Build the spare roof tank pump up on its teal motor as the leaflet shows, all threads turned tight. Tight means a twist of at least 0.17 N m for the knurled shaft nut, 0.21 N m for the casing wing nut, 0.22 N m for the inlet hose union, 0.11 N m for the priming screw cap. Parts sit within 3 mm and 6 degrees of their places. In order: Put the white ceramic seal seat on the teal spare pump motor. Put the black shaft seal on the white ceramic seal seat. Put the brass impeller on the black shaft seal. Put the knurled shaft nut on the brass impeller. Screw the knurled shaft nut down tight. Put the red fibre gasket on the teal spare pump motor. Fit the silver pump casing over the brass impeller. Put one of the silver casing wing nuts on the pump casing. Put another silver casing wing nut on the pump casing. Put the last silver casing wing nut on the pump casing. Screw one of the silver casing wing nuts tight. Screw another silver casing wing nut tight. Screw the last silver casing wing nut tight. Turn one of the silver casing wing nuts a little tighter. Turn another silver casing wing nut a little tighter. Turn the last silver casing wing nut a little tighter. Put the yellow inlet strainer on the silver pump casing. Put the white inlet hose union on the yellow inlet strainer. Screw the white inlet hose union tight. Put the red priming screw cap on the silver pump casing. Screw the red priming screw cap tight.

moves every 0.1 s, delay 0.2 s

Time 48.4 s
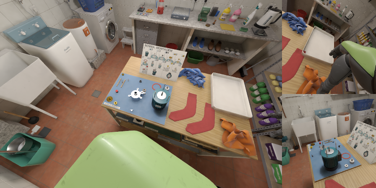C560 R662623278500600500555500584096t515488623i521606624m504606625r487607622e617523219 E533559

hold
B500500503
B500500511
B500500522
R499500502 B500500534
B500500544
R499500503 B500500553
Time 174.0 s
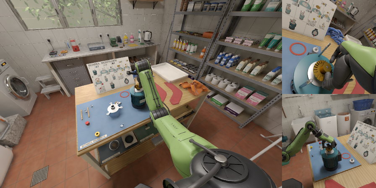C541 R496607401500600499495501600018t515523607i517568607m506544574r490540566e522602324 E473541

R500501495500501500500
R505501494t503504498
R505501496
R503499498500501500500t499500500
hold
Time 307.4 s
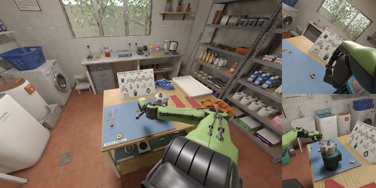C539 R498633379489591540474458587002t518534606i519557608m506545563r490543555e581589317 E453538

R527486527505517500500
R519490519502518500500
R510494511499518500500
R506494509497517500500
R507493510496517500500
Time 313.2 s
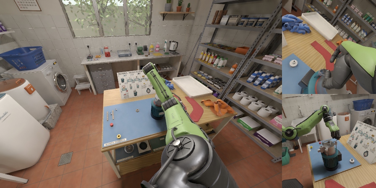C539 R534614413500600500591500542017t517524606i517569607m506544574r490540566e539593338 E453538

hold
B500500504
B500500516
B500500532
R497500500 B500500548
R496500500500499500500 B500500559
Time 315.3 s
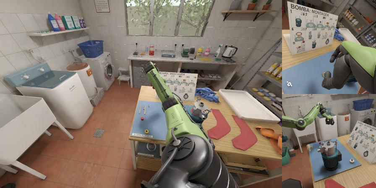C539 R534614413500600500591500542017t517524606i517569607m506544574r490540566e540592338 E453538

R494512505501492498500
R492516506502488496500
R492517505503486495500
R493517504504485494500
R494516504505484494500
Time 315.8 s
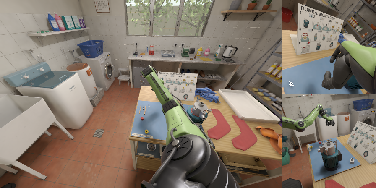C539 R532620415504600502584495554017t517524606i517569607m506544574r490540566e540595337 E453538

R494516505506485494500
R494517505506485495500
R493520506505485496500
R492524507504485497500
R490531509499491501500
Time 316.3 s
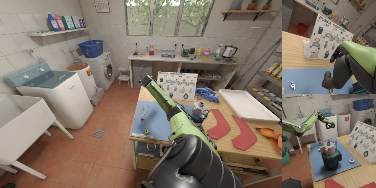C539 R529629418512598514564481574017t517524606i517569607m506544574r490540566e546602331 E453538

R489537511494499505500
R488536512490504508500
R489532511490506508500
R490526508492503506500
R491520506495498504500
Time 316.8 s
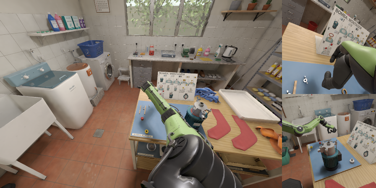C539 R524646423505600506560492580017t517524606i517569607m506544574r490540566e539606330 E453538

R495511503
R498503501
hold
hold
hold
hold
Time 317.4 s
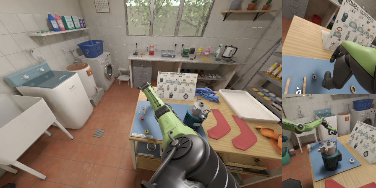C539 R520654425500600500559500581017t517524606i517569607m506544574r490540566e530603334 E453538

R500502500
R500509500e500509500
R500517500e500518500
R500523500e500523500
R500525501e499522500
R499524500e499522500
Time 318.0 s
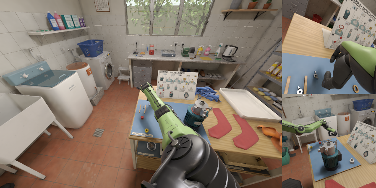C539 R521654425500600500559500581017t517524606i517569607m506544574r490540566e530602334 E453538

R499518500e500521500
R500510500e501515500
R500503500
hold
hold
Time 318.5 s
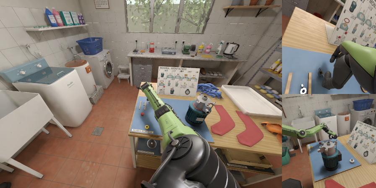C539 R521653425500600500559500581017t517524606i517569607m506544574r490540566e530603334 E453538

R500501499
hold
R499502499501501501500
R498503499502504503500
R497507499503506504500
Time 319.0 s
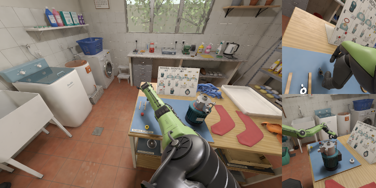C539 R521653425500600500560500580017t517524606i517569607m506544574r490540566e530603334 E453538

R498512499504506504500
R499517499503503503500
R500521499501499502500
R500521500500496500500
R500517500500496500500
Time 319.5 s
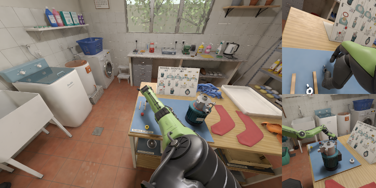C539 R519660425493600506565500576017t517524606i517569607m506544574r490540566e530605332 E453538

R499511500500497500500
R500507499
R500503499500499500500
R500502500
hold
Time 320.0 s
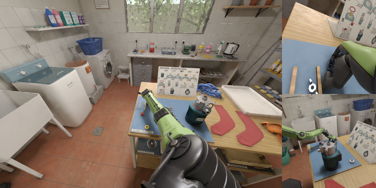C539 R519667424493600505561500579017t517524606i517569607m506544574r490540566e529606331 E453538

R500500500
Rt501505500i500496500
hold
Ri501495500
Ri500495500
hold
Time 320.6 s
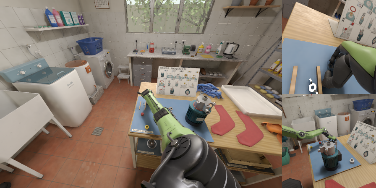C539 R519667425493600505561500579013t517527606i517566607m506544574r490540566e529606332 E453538

Rt500502500i500496500
Rt500503500i501495500
Rt500503500
Rt500503500i501495500
Rt500501500i499500500
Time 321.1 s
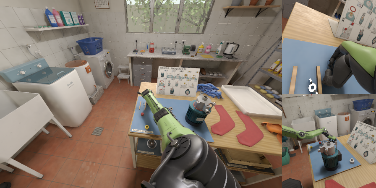C539 R519667425493600505561500579006t518531606i518560608m506544574r490540566e529606332 E453538

Rt500501499i500498499m500500499r500500499
Rt501503498i501496498m500500497r500500497
Rt501505497i501495497
Rm500500497r500500497
Rt500505498i501494497m500500497r500500497
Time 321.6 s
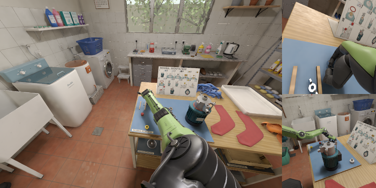C539 R519667425493600505561500579003t518533606i519558607m506544573r490540565e529606332 E453538

Rm500500497
Rm500500497r500500497
Rm500500497r500501497
hold
R500496500500501500500m500500497r500501498
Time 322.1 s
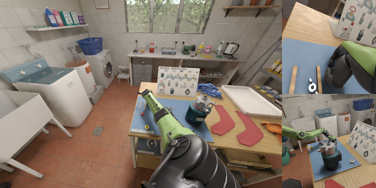C539 R519667425493600505561500579002t518534606i519558607m507544568r490540560e529607332 E453538

R500490500500502500500
R500481500502500498500
R499472499505495496500i501493497m500501498r500501499
R499471498508491494500
R500476498509488494500
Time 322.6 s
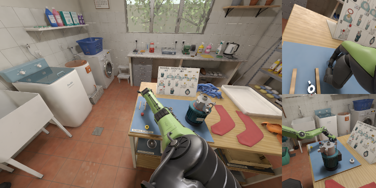C539 R519663425494600506562499579002t518534606i519558607m507544564r490541557e530607331 E453538

R499482498509487494500
R499485499509487494500
R499486499510486495500
R500485499511486496500
R499485498511486497500
